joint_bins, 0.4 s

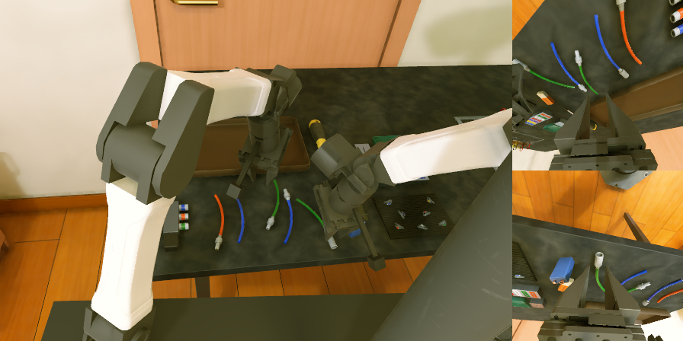R joints 41 14 123 26 99 29, 309 -89 30, 31 7 -95, -20 98 0, 27. L joints 34 24 91 46 93 11, 401 68 105, 29 -15 -94, 39 92 -2, 29. Camera -144 144 701, 69 -8 -72, -5 -100 6

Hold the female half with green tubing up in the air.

128 135 134 115 128 128 93 128 128 128 128 128 128 99
